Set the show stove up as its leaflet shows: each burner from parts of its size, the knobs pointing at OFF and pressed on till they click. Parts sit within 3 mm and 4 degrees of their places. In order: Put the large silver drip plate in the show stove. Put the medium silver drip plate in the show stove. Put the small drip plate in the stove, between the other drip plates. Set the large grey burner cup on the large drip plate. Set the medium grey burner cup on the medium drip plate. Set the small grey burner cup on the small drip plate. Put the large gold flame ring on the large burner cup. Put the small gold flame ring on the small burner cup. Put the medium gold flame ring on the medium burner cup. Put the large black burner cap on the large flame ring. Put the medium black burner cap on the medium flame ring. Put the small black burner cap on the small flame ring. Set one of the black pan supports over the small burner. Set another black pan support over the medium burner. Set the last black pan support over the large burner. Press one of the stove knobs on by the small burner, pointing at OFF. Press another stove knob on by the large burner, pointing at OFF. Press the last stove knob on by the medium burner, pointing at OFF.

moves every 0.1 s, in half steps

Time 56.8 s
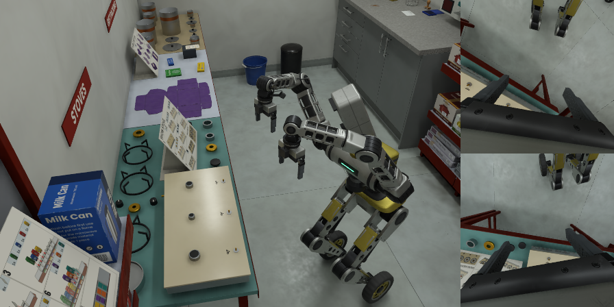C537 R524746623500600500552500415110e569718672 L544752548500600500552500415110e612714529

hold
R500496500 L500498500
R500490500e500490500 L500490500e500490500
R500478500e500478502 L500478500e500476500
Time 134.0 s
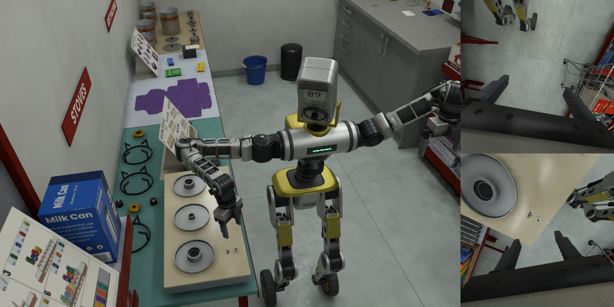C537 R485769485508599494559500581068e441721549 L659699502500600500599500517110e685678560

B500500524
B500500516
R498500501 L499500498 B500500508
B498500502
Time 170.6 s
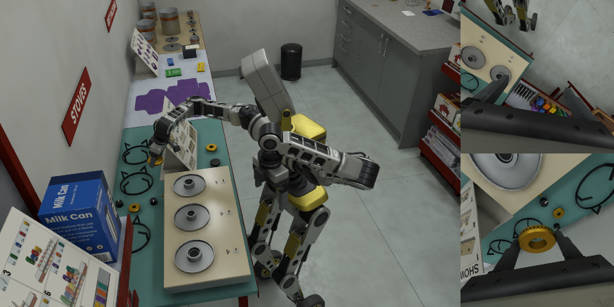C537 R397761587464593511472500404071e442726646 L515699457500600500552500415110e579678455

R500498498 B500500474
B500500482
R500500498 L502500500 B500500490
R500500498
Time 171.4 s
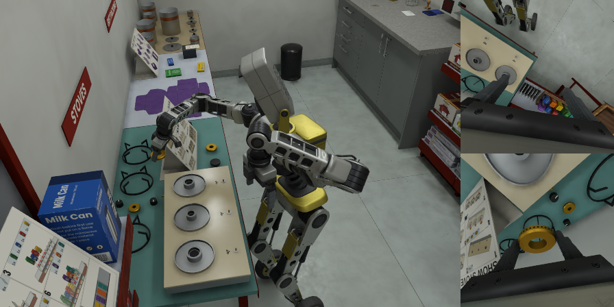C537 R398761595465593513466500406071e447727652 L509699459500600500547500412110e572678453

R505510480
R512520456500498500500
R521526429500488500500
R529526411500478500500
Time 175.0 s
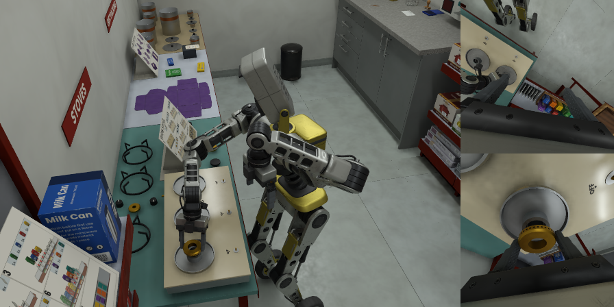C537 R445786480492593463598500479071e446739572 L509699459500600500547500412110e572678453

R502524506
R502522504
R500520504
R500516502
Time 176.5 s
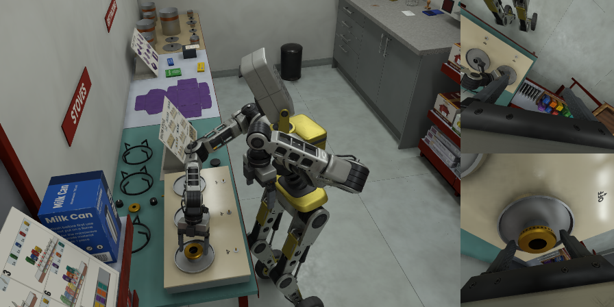C537 R445792481492593463598500480088e447742573 L509699459500600500547500412110e572678453

R492450508e486468508
R473436529500502500500
R454438554500504500500
R436456570500508498500
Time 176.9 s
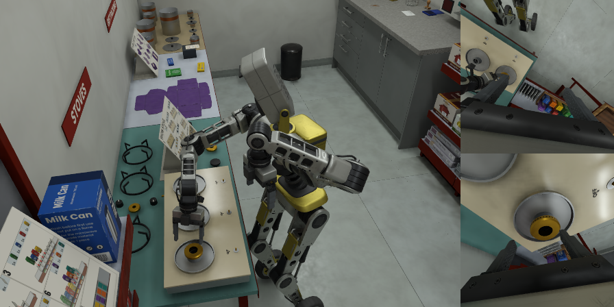C537 R441781485491593463598501478088e442736579 L509699459500600500547500412110e572678453

R429478579500512500500
R425496581500516500500
R425508581502520500500
R425512583502522500500
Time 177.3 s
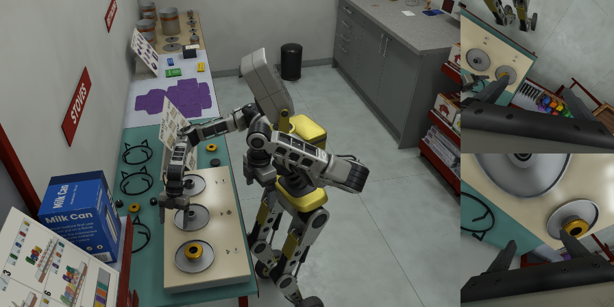C537 R423777505487593465594500466088e437736595 L509699459500600500547500412110e572678453

R425514583500522500500e491500570
R423516581500524500500e494498566
R423518581500526500500e498502560
R423520583500528500500e502506560
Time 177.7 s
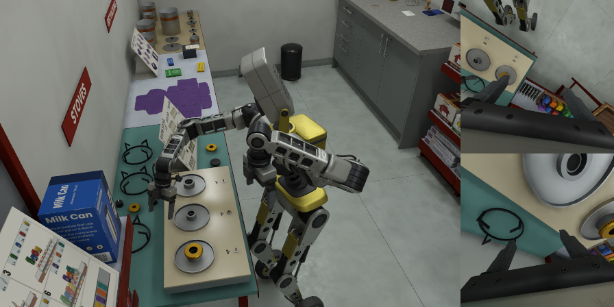C537 R407781523481593467587500450088e435737610 L509699459500600500547500412110e572678453

R425520583500528500500e504506554
R425520581500526500500e504502544
R425522581500524500500
R425524581500522500500
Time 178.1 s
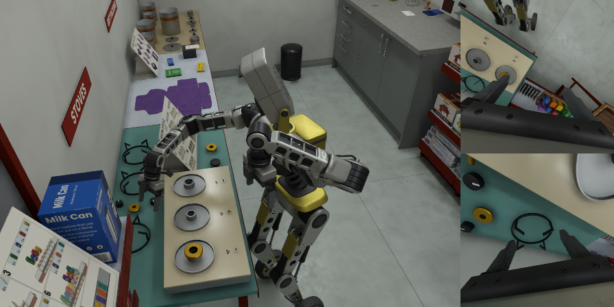C537 R390785541475593472575500434088e436737621 L509699459500600500547500412110e572678453

R425526581500520500500
R427532579502518500500
R429538575500516500500
R434552568500514500500
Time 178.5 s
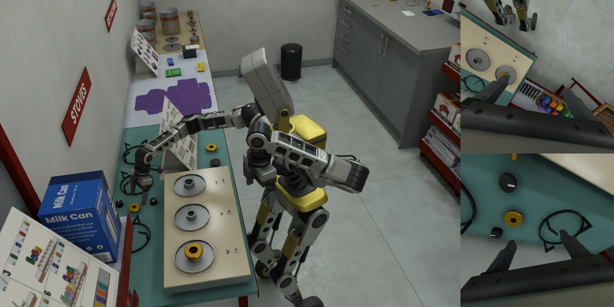C537 R374792558472593475565499424088e438740625 L509699459500600500547500412110e572678453

R444562558500510502500
R463558537
R481544519
R492528506
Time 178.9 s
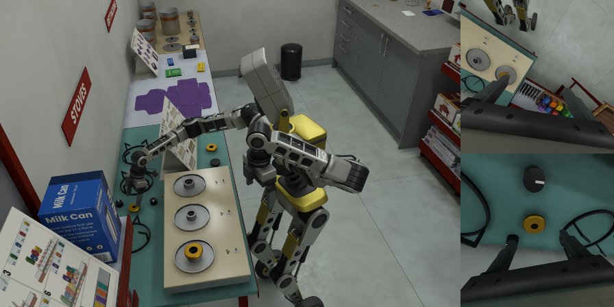C537 R365804567471593476562500421088e438744623 L509699459500600500547500412110e572678453

R496512502
R498504500
hold
hold
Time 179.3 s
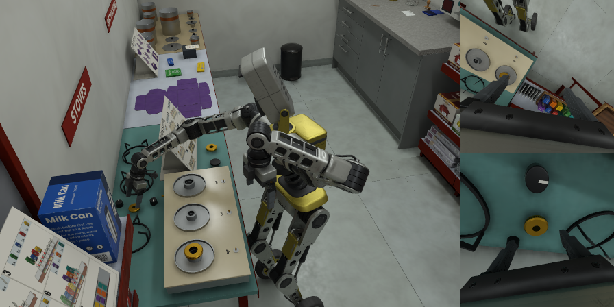C537 R364806568470593477562500421088e438745622 L509699459500600500547500412110e572678453

R500514500500500500487
R500528498
R500538498e499508486
R498538498
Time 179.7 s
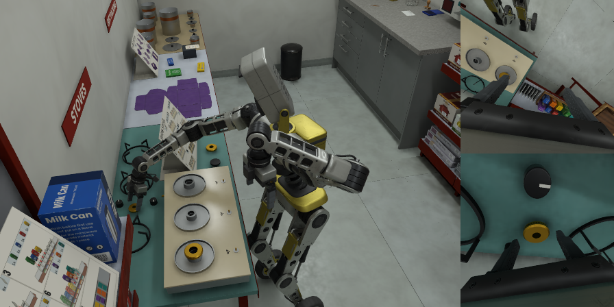C537 R364811567470593477562500421075e439746621 L509699459500600500547500412110e572678453

R498534500
R500528500
R500514502
hold
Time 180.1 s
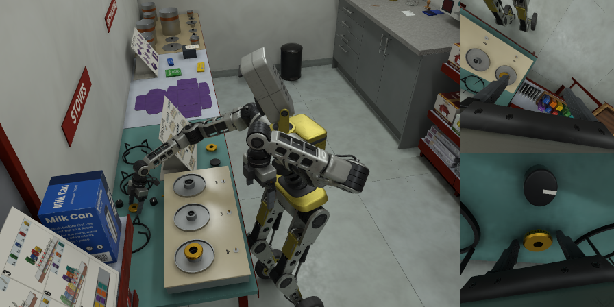C537 R364817567470593476562500421075e439748618 L509699459500600500547500412110e572678453

hold
hold
R500500500502500500460
R500500500502500500460
R500500498500500500460
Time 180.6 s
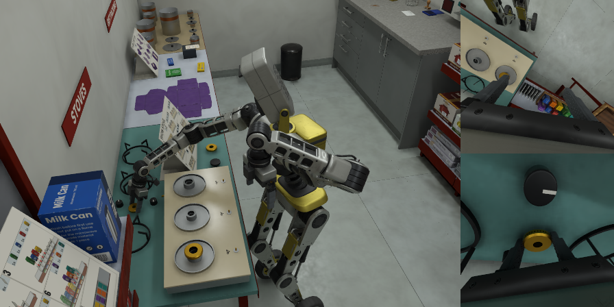C537 R364817567470593477562501421054e439748618 L509699459500600500547500412110e572678453

R500500500498500500490
R500500500500500500490
R500500500500500500490
hold
hold
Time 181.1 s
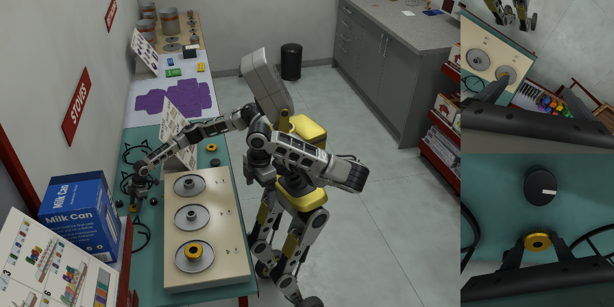C537 R364817567470593477562500421054e439748618 L509699459500600500547500412110e572678453

hold
hold
R500476500
R504448498
R520424489
